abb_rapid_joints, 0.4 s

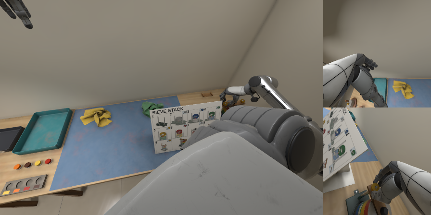R joints -45 44 46 106 84 -66 -39, 188 -712 184, -2 1 -100, 99 10 -2, 21, tips 16 33 134, 24 70 135, 6 69 134, -12 67 132. L joints 106 29 -61 83 71 -97 73, 690 -61 671, 0 0 -100, -100 0 0, 104, tips 9 10 133, 25 -112 135, 6 -113 135, -11 -113 131. Torso joints 891. Base. Head -43 52. Camera 107 -57 783, 45 -42 -79, -69 -73 0
T_ROB_R: MoveAbsJ [-44.8,44.4,46.3,106.3,84.3,-65.7,-39.0], vmax, fine, tool0;
T_ROB_R: g_MoveTo 20.6;
T_ROB_R: Set_thumb [15.6,32.7,134.2];
T_ROB_R: Set_index [24.4,69.9,135.3];
T_ROB_R: Set_middle [6.1,69.1,134.5];
T_ROB_R: Set_ring [-11.6,66.5,131.7];
T_ROB_L: MoveAbsJ [106.4,29.5,-61.1,83.3,71.1,-97.4,73.2], vmax, fine, tool0;
T_ROB_L: g_MoveTo 103.7;
T_ROB_L: Set_thumb [8.8,9.9,133.1];
T_ROB_L: Set_index [24.9,-112.4,134.9];
T_ROB_L: Set_middle [6.5,-112.6,135.3];
T_ROB_L: Set_ring [-11.3,-113.2,131.3];
Set_torso [890.9];
Set_base [0.0,0.0,0.0];
Set_head [-43.4,51.6];

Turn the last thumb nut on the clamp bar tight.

T_ROB_R: MoveAbsJ [-36.9,28.3,43.3,120.8,34.1,-70.0,21.7], vmax, fine, tool0;
T_ROB_R: g_MoveTo 5.7;
T_ROB_R: Set_thumb [16.6,46.8,130.2];
T_ROB_R: Set_index [23.3,60.8,132.2];
T_ROB_R: Set_middle [6.1,67.0,133.8];
T_ROB_L: MoveAbsJ [106.4,29.3,-61.2,82.9,71.1,-97.3,73.0], vmax, fine, tool0;
